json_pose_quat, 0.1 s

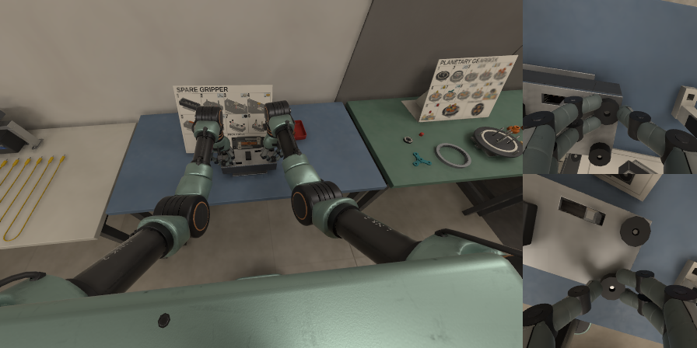R 613 -104 895, 0 0 -100, 40 -92 0, 15, tips 0 -16 144, 12 15 146, -12 17 146. L 612 106 895, 1 -1 -100, -11 99 -1, 14, tips 0 15 145, 12 -16 146, -12 -16 146. Base. Camera 126 -7 1530, 54 -5 -84, -10 -100 0
{"right": {"position": [0.613, -0.104, 0.895], "rotation": [0.001, -0.979, -0.204, -0.002], "gripper": 0.015, "thumb": [0.000, -0.016, 0.144], "index": [0.012, 0.015, 0.146], "middle": [-0.012, 0.017, 0.146]}, "left": {"position": [0.612, 0.106, 0.895], "rotation": [0.003, -0.054, 0.999, -0.003], "gripper": 0.014, "thumb": [0.000, 0.015, 0.145], "index": [0.012, -0.016, 0.146], "middle": [-0.012, -0.016, 0.146]}, "base": [0.000, 0.000, 0.000]}

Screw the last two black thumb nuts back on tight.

{"right": {"position": [0.613, -0.105, 0.895], "rotation": [0.000, -0.999, 0.043, -0.001], "gripper": 0.001, "thumb": [0.000, 0.007, 0.133], "index": [0.012, -0.003, 0.138], "middle": [-0.012, -0.002, 0.138]}, "left": {"rotation": [0.002, 0.189, 0.982, 0.001], "gripper": 0.000, "thumb": [0.000, -0.009, 0.133], "index": [0.012, 0.004, 0.138], "middle": [-0.012, 0.003, 0.139]}}
